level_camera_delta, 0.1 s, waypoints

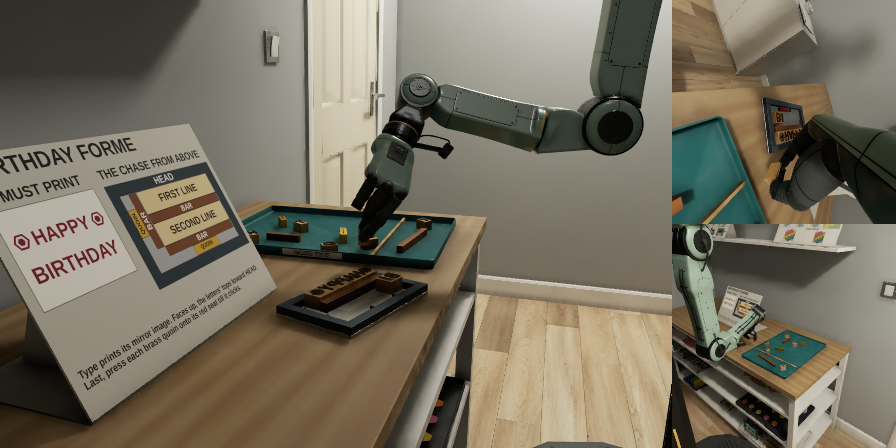R 53 272 1050, -47 87 10, -3 10 -99, 13, tips 19 34 149, 20 78 150, 8 54 76, -13 51 68. Base. Camera 349, 0 24 97, 100 0 0

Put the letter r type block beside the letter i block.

R506503440502456499487t501511497i501489497m500499501r500500500
